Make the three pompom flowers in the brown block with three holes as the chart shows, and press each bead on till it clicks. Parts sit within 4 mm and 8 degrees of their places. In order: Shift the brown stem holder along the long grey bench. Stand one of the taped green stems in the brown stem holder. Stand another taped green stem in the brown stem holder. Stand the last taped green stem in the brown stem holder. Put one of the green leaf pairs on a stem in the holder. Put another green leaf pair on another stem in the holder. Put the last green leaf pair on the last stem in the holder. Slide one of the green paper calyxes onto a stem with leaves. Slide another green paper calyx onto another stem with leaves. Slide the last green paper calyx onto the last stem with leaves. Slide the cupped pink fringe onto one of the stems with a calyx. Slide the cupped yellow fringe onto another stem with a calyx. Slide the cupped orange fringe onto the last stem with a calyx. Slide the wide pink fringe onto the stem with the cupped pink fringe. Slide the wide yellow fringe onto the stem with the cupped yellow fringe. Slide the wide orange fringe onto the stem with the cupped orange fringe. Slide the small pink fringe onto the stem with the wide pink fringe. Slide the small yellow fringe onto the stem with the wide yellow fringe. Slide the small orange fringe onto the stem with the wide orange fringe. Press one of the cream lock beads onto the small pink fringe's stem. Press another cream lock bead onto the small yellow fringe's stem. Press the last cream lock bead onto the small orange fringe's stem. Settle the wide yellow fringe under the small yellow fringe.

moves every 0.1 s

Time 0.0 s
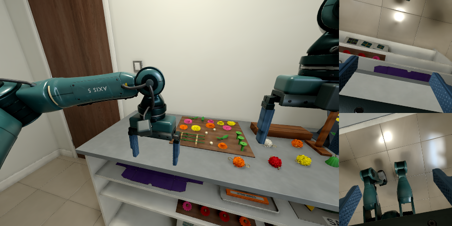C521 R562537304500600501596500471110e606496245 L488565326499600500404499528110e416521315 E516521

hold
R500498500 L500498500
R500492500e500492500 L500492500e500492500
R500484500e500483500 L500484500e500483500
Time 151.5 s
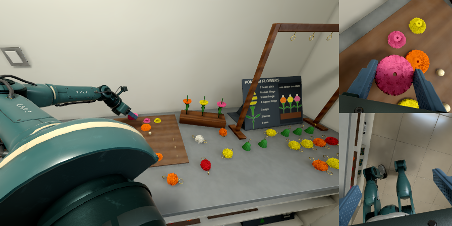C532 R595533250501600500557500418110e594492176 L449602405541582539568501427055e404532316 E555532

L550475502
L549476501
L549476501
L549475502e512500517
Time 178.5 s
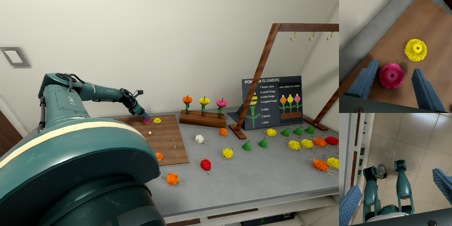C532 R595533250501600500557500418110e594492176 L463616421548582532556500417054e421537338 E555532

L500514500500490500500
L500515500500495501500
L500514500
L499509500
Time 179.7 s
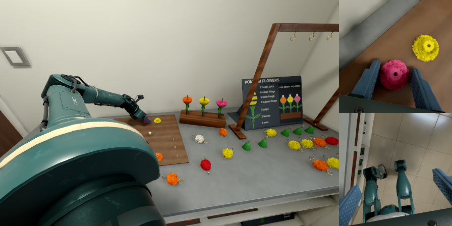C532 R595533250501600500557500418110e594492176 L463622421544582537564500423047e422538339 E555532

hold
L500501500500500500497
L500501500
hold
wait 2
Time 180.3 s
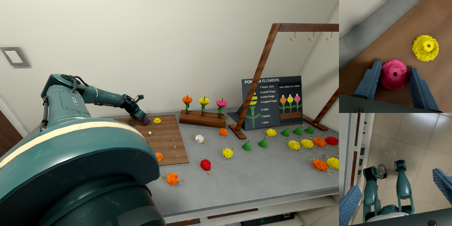C532 R595533250501600500557500418110e594492176 L463622421544582537564501423042e422538339 E555532

L501491500
L503479500
L513466500500501499500
L525461498
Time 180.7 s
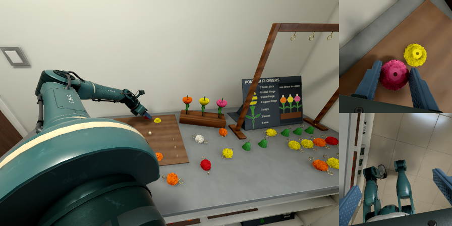C532 R595533250501600500557500418110e594492176 L467612421545582536563500422042e421535338 E555532

L535460497499502500500
L539461497500503500500e502495501
L540461497500503500500e502501502
L540461498500503499500e505503505
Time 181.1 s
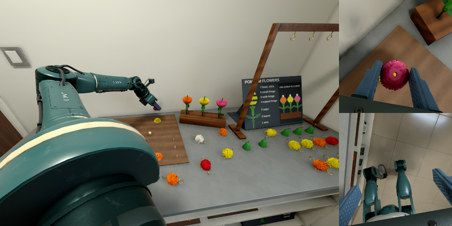C532 R595533250501600500557500418110e594492176 L483596419545582534560500420042e422532337 E555532

L541463497500503499500
L543465496500503500500
L545468496500503500500
L547472497500503500500
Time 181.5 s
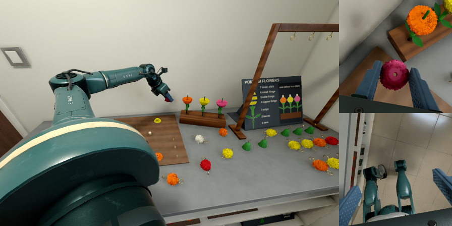C532 R595533250501600500557500418110e594492176 L501582418546582533557500418042e426537342 E555532

L549478497500503499500
L552483497500503499500
L554489496500504500500
L556494496500504500500
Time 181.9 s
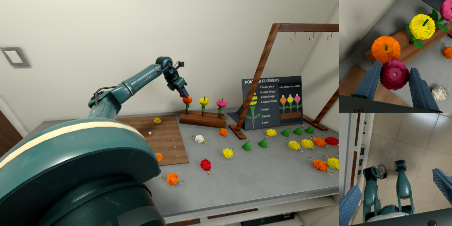C532 R595533250501600500557500418110e594492176 L523576416549582530553499415042e443555350 E555532

L556498496500504500500
L556499495501503500500
L556499495501503500500
L555500496501504500500
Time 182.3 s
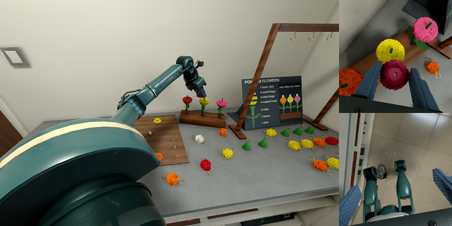C532 R595533250501600500557500418110e594492176 L546575415550582527549500413042e465560354 E555532

L554500496500504500500
L552500496500503500500
L541500497501502500500
L528500498501502500500
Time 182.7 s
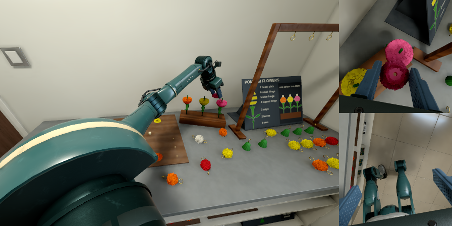C532 R595534250501600500557500418110e594492176 L566575413550583525545500411042e484558354 E555532

L513500499
hold
hold
hold
hold
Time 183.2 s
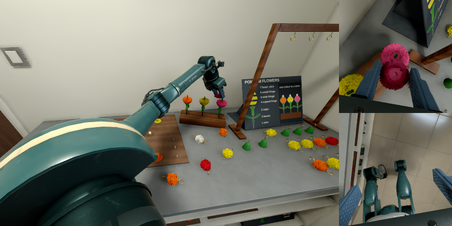C532 R595533250501600500557500418110e594492176 L568575413551582525544500410042e487557354 E555532

L510501506500500499500
L519502510
L522505510
L516509507
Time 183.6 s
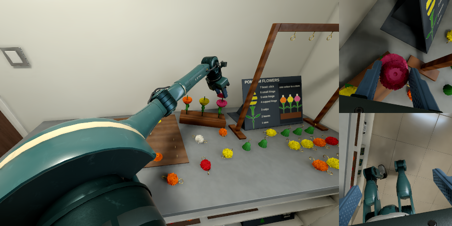C532 R595534250501600500557500418110e594492176 L574576416552582525544500410042e495554352 E555532

L508510504
L503511502
L502512502
L503513502
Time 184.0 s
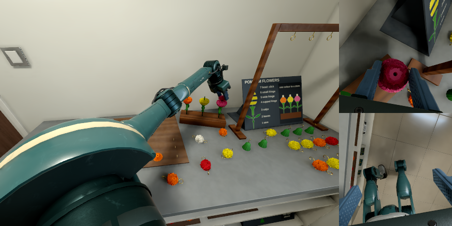C532 R595533250501600500557500418110e594492176 L576581418552582525544500410042e498554351 E555532

L504512502
L503510502
L502506501
hold
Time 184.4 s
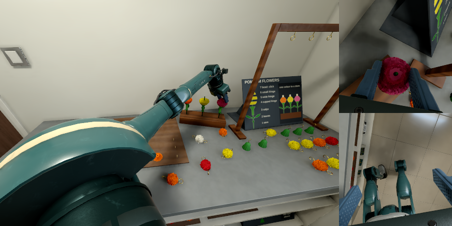C532 R595533250501600500557500418110e594492176 L577585418552582525544500410042e500555350 E555532

L500501500
hold
L500501500500500500510
L500501500
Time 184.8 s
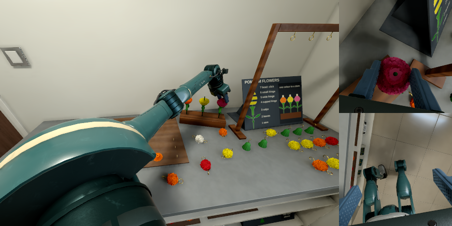C532 R595534250501600500557500418110e594492176 L578585418552582525544500410050e500555350 E555532

hold
hold
L499499500
L495492498
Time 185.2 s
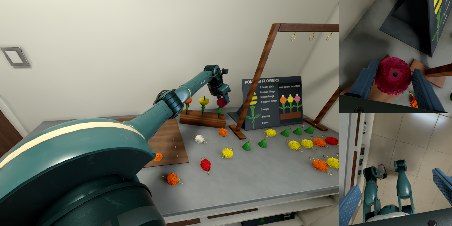C532 R595534250501600500557500418110e594492176 L577585418552582525544500410052e499555350 E555532

L488484495
L475477494500497500500
L462478495499493500500
L451486500499489500500
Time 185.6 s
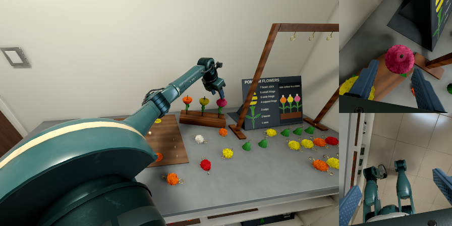C532 R595533250501600500557500418110e594492176 L565576416550582529550500413052e488557353 E555532

L446495503499486500500
L444500505499484500500
L444501505500484499500
L443502505500484500500
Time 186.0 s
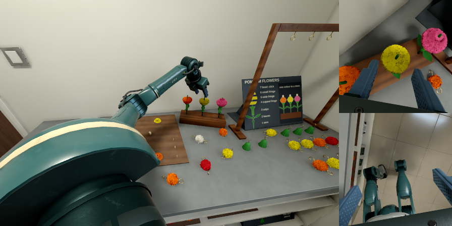C532 R595534250500600500557500418110e594492176 L542576418542581540568500427052e466560355 E555532

L443503504499484500500
L444507504499484500500
L444513504499484500500
L447520504499485500500
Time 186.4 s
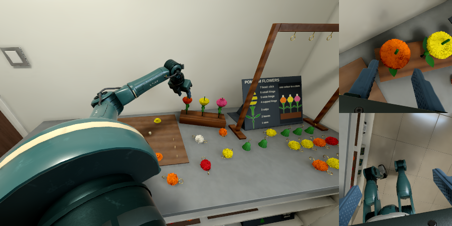C532 R595533250500600500557500418110e594492176 L518580419532582548583499445052e445556351 E555532

L450526504499486500500
L454532503500487501500
L457536503500488501500
L459538502499489500500
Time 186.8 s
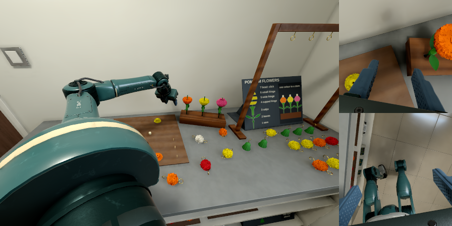C532 R595534250501600500557500418110e594492176 L499593421522582553592500461052e430544345 E555532

L460539502499489500500
L460539502500489500500
L463537502500490500500
L471528502500492500500
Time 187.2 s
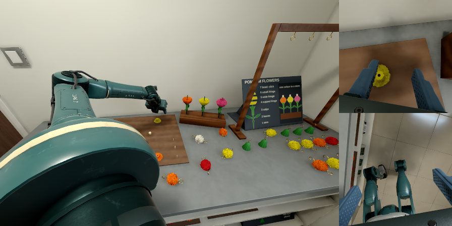C532 R595534250501600500557500418110e594492176 L483609422515582556597499476052e426536342 E555532

L480520501500494500500
L490509501
hold
hold
hold
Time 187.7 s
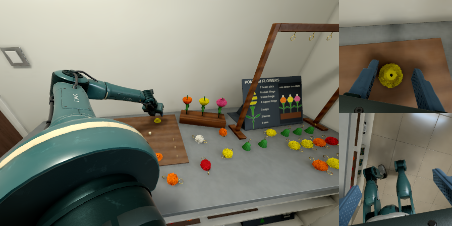C532 R595534250501600500557500418110e594492176 L479612422513581557598499479052e426536341 E555532

hold
L500503500500502501500
L500506500500505501500
L500510500500509501500
L500512501500512500500
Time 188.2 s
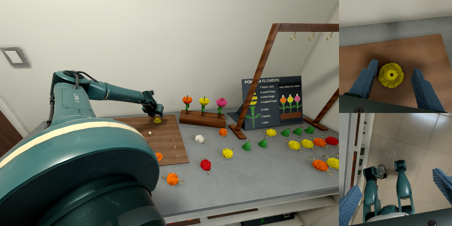C532 R595534250501600500557500418110e594492176 L480614422516582555596500472052e426536342 E555532

L500514501499511500500
L500514501500508500500
L499514500500504500500
L500513499
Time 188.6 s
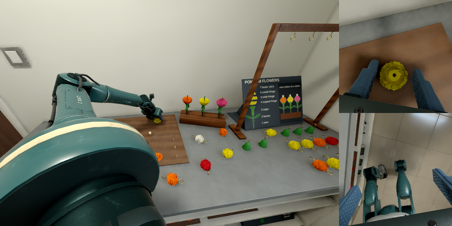C532 R595534250501600500557500418110e594492176 L479620422522582553592500461052e427538342 E555532

L500508500
L500503500
hold
L500501500500500500497
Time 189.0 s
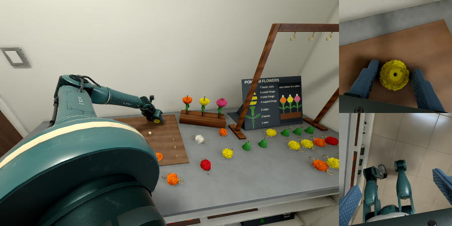C532 R595534250501600500557500418110e594492176 L479622422522582553592500461052e427539343 E555532

hold
L501501499499500500497
hold
L501501500500500500497
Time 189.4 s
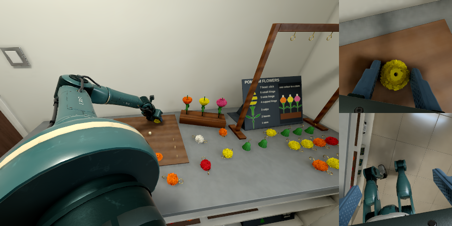C532 R595534250501600500557500418110e594492176 L479622422522582552592501461046e427539343 E555532

hold
L501501500500500500497
hold
hold
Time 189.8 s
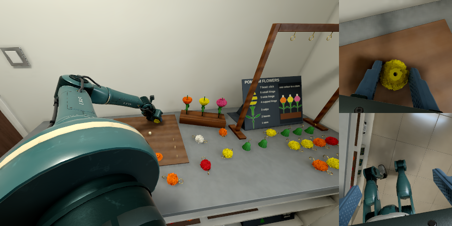C532 R595534250501600500557500418110e594492176 L479622422521582553592501461042e427539343 E555532

hold
L501490500
L503478500
L511462499500499499500
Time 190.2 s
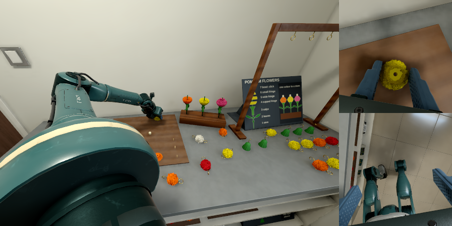C532 R595533250501600500557500418110e594492176 L480616422522582553592501461042e427537342 E555532

L521455497
L529452497500498500500
L532453496500497500500
L534454496500497500500
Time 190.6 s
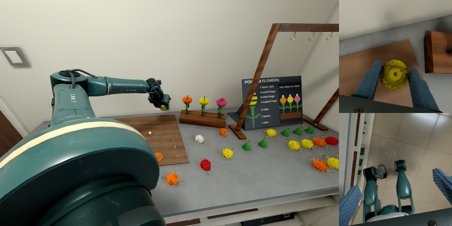C532 R595533250501600500557500418110e594492176 L493596420520582554593500464042e426536342 E555532

L535455496500497500500
L539460496500497500500
L543464495500497500500
L548473494500496500500
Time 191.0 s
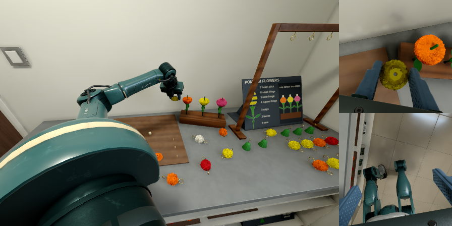C532 R595533250501600500557500418110e594492176 L510580418518582554595500468042e436552348 E555532

L552480494500496501500
L556488493500495501500
L557494493500495500500
L556498492500495500500
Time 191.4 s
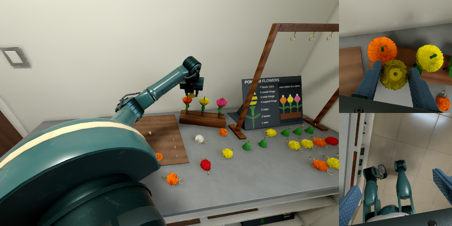C532 R595534250501600500557500418110e594492176 L533575416514582555597500475042e463563354 E555532

L553500493501496500500
L544500494501497500500
L529500496500498500500
L514500498500499500500
